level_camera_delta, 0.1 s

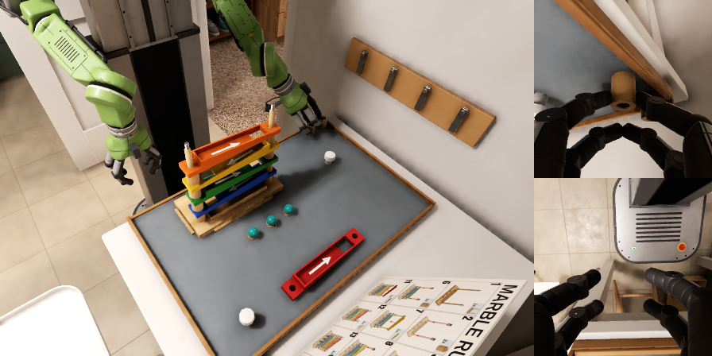R -291 647 558, -5 100 7, 79 0 62, 44, tips 18 -30 146, 18 30 147, -18 30 146, -18 -30 147. L 179 636 760, 64 77 -2, 3 0 100, 19, tips 18 17 146, 18 -17 146, -18 -6 142, -18 7 143. Base. Camera 1446, 4 76 65, 100 -6 0

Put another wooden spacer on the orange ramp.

R500500500500500500501t500500500i500500500m500500500r500500500 L500498500500500500485t500488495i500517494m500505498r500496498 B500500500
